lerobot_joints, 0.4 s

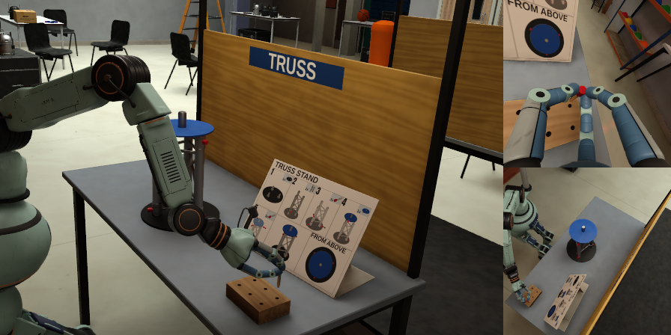R joints 66 55 96 141 43 -64, 328 -631 847, 66 -57 -49, -66 -75 0, 6, tips 0 -22 146, 5 2 147, -6 1 147. Torso joints 258. Base. Camera -556 -1315 1484, 70 63 -33, 68 -73 6
{"j1.pos": 66.0, "j2.pos": 55.0, "j3.pos": 95.8, "j4.pos": 141.0, "j5.pos": 42.6, "j6.pos": -64.4, "grip.pos": 4, "thumb_x.pos": 0.0, "thumb_y.pos": -21.7, "thumb_z.pos": 145.9, "index_x.pos": 5.1, "index_y.pos": 2.4, "index_z.pos": 147.2, "middle_x.pos": -5.6, "middle_y.pos": 1.4, "middle_z.pos": 147.2, "t1.pos": 257.7, "forward.pos": 0.0, "left.pos": 0.0, "turn_left.pos": 0.0}

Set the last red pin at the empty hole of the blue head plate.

{"j1.pos": 66.0, "j2.pos": 54.9, "j3.pos": 95.9, "j4.pos": 141.2, "j5.pos": 42.6, "j6.pos": -64.6, "grip.pos": 10, "thumb_x.pos": 0.0, "thumb_y.pos": -7.4, "thumb_z.pos": 139.6, "index_x.pos": -16.0, "index_y.pos": -9.0, "index_z.pos": 131.8, "middle_x.pos": 15.7, "middle_y.pos": -9.4, "middle_z.pos": 131.9, "t1.pos": 257.8, "forward.pos": 71.1, "left.pos": 45.8, "turn_left.pos": 0.0}
